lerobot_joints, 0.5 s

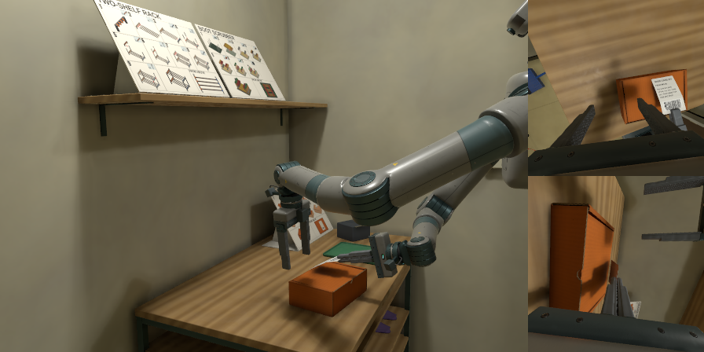R joints 37 2 -95 91 -37 -102 7, 577 68 957, 95 -18 -26, 25 -5 97, 0. L joints 59 34 -61 81 70 -91 30, 672 225 995, -2 -14 -99, -18 -97 14, 99. Torso joints 904. Base. Camera 188 1375 1412, 45 -88 -13, -89 -45 -2
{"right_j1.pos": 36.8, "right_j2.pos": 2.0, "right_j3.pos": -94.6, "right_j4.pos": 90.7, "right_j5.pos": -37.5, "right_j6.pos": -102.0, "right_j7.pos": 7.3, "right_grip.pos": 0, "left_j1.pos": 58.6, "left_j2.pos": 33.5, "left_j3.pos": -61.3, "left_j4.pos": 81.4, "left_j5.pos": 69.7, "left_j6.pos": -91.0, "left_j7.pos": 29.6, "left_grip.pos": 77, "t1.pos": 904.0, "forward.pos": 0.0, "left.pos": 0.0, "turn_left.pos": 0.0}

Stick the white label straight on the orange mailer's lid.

{"right_j1.pos": 34.9, "right_j2.pos": 1.6, "right_j3.pos": -95.5, "right_j4.pos": 87.7, "right_j5.pos": -38.9, "right_j6.pos": -100.6, "right_j7.pos": 9.6, "right_grip.pos": 0, "left_j1.pos": 57.7, "left_j2.pos": 24.3, "left_j3.pos": -63.9, "left_j4.pos": 81.3, "left_j5.pos": 64.6, "left_j6.pos": -91.5, "left_j7.pos": 38.7, "left_grip.pos": 20, "t1.pos": 904.0, "forward.pos": 0.0, "left.pos": 0.0, "turn_left.pos": 0.0}
